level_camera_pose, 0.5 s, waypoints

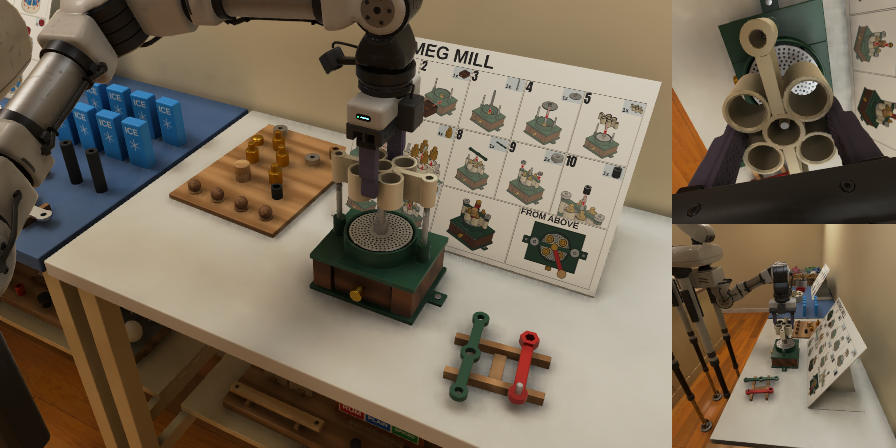R 54 463 725, 0 100 0, 48 0 88, 64. Base. Camera 645, -1 60 80, 100 1 0
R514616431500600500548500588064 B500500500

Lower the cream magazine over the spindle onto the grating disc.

R514617431500600500548500588055
